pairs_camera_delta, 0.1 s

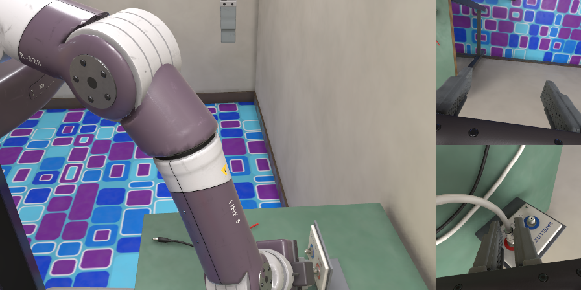R 133 206 685, 49 23 84, -5 -96 29, 19. L 22 -245 896, 1 83 55, 2 -55 83, 94. Base. Camera 1410, -1 -83 -55

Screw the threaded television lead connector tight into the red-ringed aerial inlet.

R: position x=+1 y=-1 z=+0 rotation rx=-20.3 ry=+0.7 rz=-0.7 grip=+7 | L: position x=+0 y=+0 z=+0 rotation rx=-0.1 ry=+0.0 rz=-0.1 | base forward=+0 left=+0 turn_left=+0.0
